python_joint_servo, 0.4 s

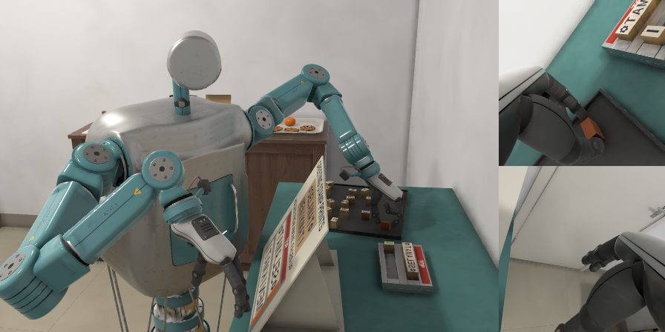R joints 66 51 -35 132 55 -107 55, 468 -238 176, 0 0 -100, 100 0 0, 96, tips 15 -12 123, 21 106 124, 4 106 125. L joints 40 110 -60 130 42 -37 73, 376 466 33, -1 0 -100, -96 -28 1, 16, tips 15 -25 125, 15 -69 125, 6 -43 74. Torso joints 259. Base. Camera 1032 -710 650, -68 66 -32, 71 71 -3
right.servo_j([1.152, 0.882, -0.609, 2.296, 0.968, -1.863, 0.962])
right.gripper.move(0.096)
right.move_thumb(0.015, -0.012, 0.123)
right.move_index(0.021, 0.106, 0.124)
right.move_middle(0.004, 0.106, 0.125)
left.servo_j([0.692, 1.913, -1.052, 2.273, 0.741, -0.651, 1.278])
left.gripper.move(0.016)
left.move_thumb(0.015, -0.025, 0.125)
left.move_index(0.015, -0.069, 0.125)
left.move_middle(0.006, -0.043, 0.074)
torso.move(0.259)
base.move(0.000, 0.000, 0.000)

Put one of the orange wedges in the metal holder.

left.servo_j([0.693, 1.911, -1.054, 2.273, 0.735, -0.652, 1.282])
left.gripper.move(0.000)
left.move_thumb(0.015, -0.032, 0.125)
left.move_index(0.015, -0.062, 0.125)
